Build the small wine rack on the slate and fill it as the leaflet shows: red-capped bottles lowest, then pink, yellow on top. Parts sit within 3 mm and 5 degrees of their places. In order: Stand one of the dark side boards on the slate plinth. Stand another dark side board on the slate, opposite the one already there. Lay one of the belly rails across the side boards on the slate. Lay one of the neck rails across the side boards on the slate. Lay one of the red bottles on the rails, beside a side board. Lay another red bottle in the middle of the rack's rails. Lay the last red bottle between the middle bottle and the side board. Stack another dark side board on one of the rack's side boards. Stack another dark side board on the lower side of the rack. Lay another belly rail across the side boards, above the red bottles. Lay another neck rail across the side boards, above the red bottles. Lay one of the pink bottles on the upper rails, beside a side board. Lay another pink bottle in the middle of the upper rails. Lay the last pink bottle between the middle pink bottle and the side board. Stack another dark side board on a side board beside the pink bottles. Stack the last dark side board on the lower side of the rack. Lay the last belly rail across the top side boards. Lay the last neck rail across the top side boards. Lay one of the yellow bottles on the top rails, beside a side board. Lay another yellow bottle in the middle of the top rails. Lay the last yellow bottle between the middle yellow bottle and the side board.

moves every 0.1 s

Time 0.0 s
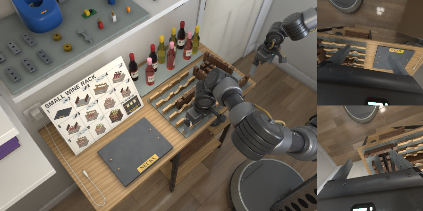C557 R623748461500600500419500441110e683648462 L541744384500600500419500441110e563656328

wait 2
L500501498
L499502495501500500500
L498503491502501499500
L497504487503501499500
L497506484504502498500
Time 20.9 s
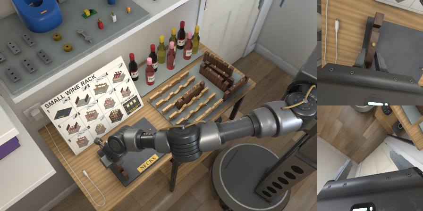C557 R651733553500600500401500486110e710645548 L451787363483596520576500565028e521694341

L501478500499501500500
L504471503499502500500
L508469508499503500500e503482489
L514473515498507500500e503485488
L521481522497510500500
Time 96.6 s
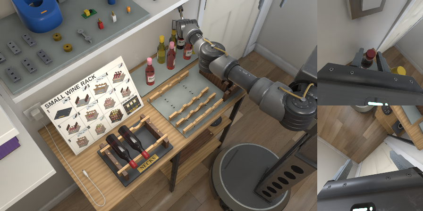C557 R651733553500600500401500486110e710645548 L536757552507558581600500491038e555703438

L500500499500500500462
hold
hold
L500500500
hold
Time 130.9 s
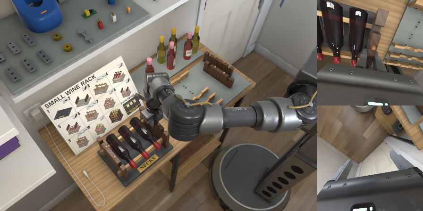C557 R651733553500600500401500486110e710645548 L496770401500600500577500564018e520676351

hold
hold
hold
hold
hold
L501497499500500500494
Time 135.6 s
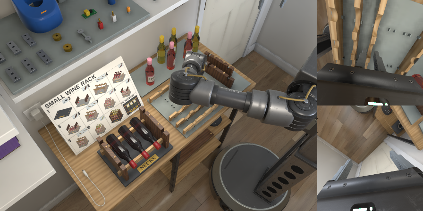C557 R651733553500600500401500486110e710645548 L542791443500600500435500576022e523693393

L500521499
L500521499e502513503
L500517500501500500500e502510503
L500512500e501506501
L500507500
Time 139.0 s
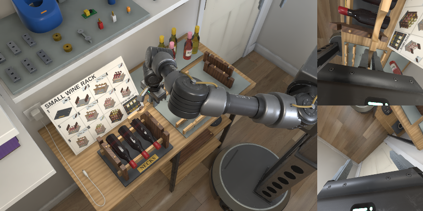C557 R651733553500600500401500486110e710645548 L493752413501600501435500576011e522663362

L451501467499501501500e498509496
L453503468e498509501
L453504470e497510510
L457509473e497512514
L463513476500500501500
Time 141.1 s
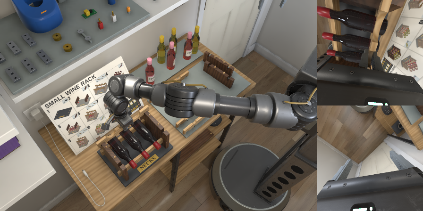C557 R651733553500600500401500486110e710645548 L463767394503600503436500576012e519681372

L501504501501500499500
L502502501
L502501502
hold
L501501501
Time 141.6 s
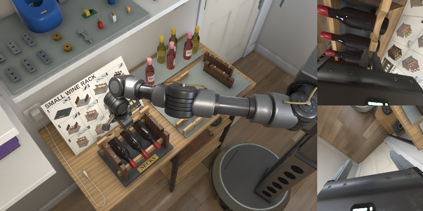C557 R651733553500600500401500486110e710645548 L463769394504600503435500576012e519682372

L500502500
L499503499500500500509e499506503
L499503499e499506503
L499503499499500501500e500504501
L500503499499500502500e500503496
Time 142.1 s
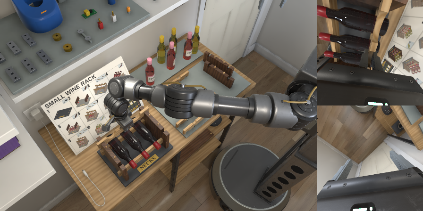C557 R651733553500600500401500486110e710645548 L463770394503600503435500576012e519684373

L501501500e500501495
L502501501499500501500e500499496
Le500498498
L502500501
L501501501
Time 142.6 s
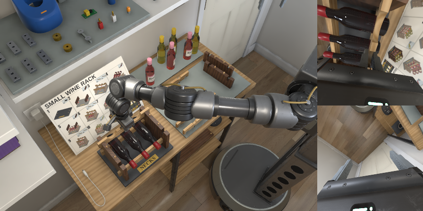C557 R651733553500600500401500486110e710645548 L463771394502600502435500576012e518684371

L500502500499500501500
L499504500
L499505500499500501500
hold
hold
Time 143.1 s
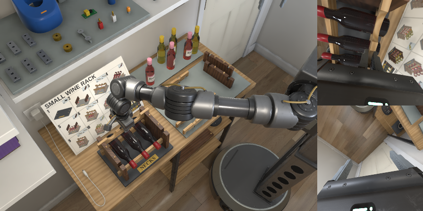C557 R652733553500600500401500486110e710645548 L463772394500600500435500576012e518685372

hold
L500501500500500500510
hold
hold
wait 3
L500497499
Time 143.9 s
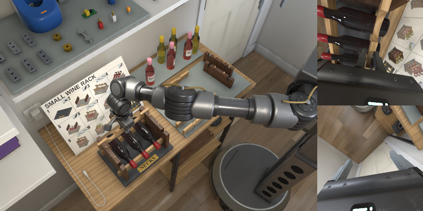C557 R651733553500600500401500486110e710645548 L463773394500600500435500576022e518685372

L500494499
L501486500
L502478501
L505470502
L510468503
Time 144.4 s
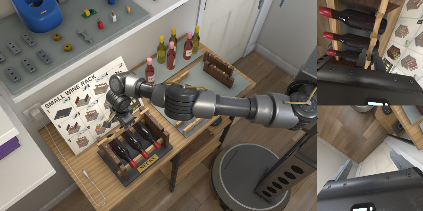C557 R651733553500600500401500486110e710645548 L464764395500600500435500576022e519679370

L519471506
L529476509
L540483513
L547490516e506483473
L553495518e505486480
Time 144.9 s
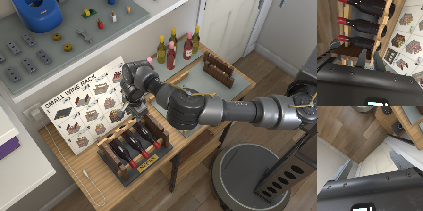C557 R651733553500600500401500486110e710645548 L480754399499600500435499576022e520670356

L556499519e504492484
L557504520
L555510520e501498497
L553516519e499499506
L552521518e498501511
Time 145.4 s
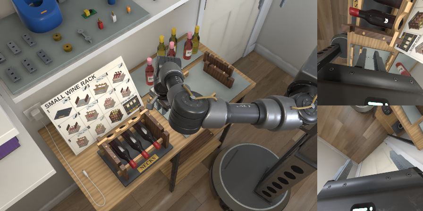C557 R651733553500600500401500486110e710645548 L507756408499600500435499576022e521667353

L552526518
L552527518
L551527518
L550526517
L549526517
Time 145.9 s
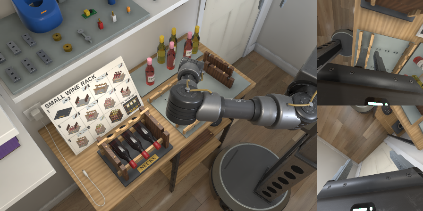C557 R651733553500600500401500486110e710645548 L533770416500600500435500576022e519673364

L549526517
L545527515
L540526513500499500500
L531523510
L522519508
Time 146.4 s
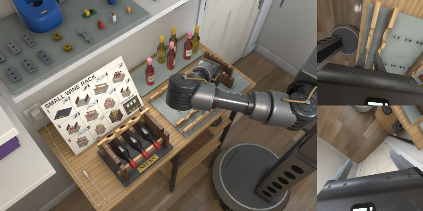C557 R651733553500600500401500486110e710645548 L555783423500600500435500576022e520684383

L512513504
L506507502
L503503500
L501501500
hold
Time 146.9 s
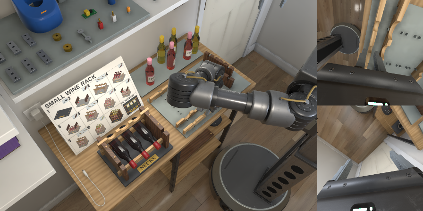C557 R651733553500600500401500486110e710645548 L558786424500600500435500576022e521688387

hold
hold
hold
L499500499
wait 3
L500503500
L499507500
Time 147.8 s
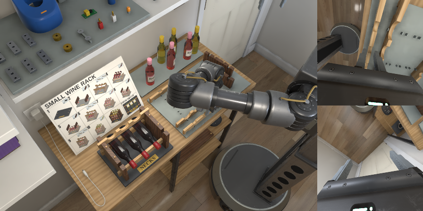C557 R651733553500600500401500486110e710645548 L558787424500600500435500576022e521688387

L499514500
L499520499
L500524499500501500500
L500523500
L501517500
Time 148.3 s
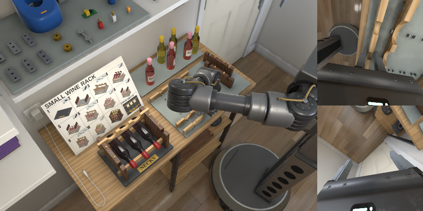C557 R651733553500600500401500486110e710645548 L558795424500600500435500576022e521696387

L500511500
hold
hold
L500500500
L500500500500500500478
hold
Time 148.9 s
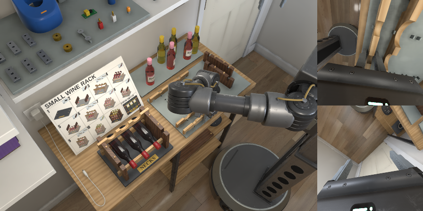C557 R651733553500600500401500486110e710645548 L558799424500600500435500576022e521699387

hold
hold
hold
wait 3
L500497500
L500494500
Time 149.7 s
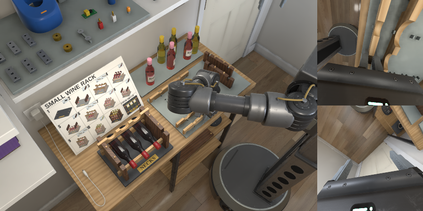C557 R651733553500600500401500486110e710645548 L558799424500600500435500576012e521698387

L499486499
L498478498
L494467495e497472491
Re500499500 L490460492e496464483
L485453487e497461475
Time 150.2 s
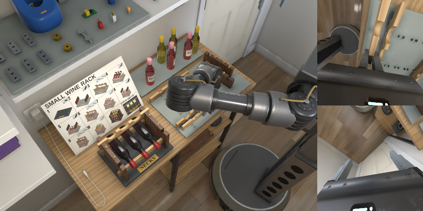C557 R651733553500600500401500486110e710645548 L555786423500600500435500576012e520688383

L481451484e498460467
L478451482e500461461
L476453481e503464460
L473457479e505469457
L471463477
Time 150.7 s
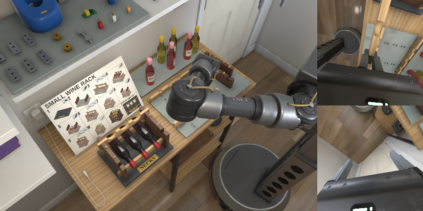C557 R651733553500600500401500486110e710645548 L542761413500600500435500576012e520669364

L467473473
L462483470e509488457
L458492467e510491460
L455497465e509500462
L455499464e508507465
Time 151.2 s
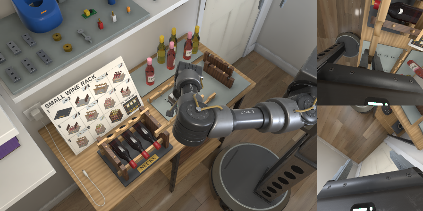C557 R651733553500600500401500486110e710645548 L522754397501600500435500576012e524665342

L455500464e508507470
L455500464e508506474
L454500464e506507481
L455500465e505505485
L456501466e503504491
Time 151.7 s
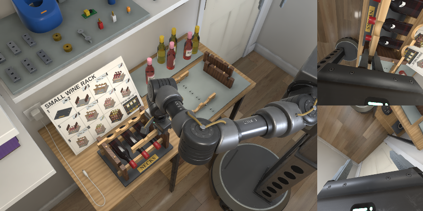C557 R651733553500600500401500486110e710645548 L498754380501600501435500576012e527668330

L460505469e501503496
L466508474e498508500
L475512481
L484514487
L491511493
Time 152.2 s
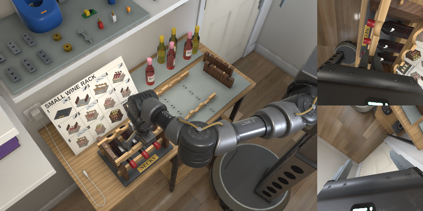C557 R651733553500600500401500486110e710645548 L485759370500600500435500576012e526672329

L496507497
L499503499
hold
hold
L499502501500500500509
L499505501500501500500
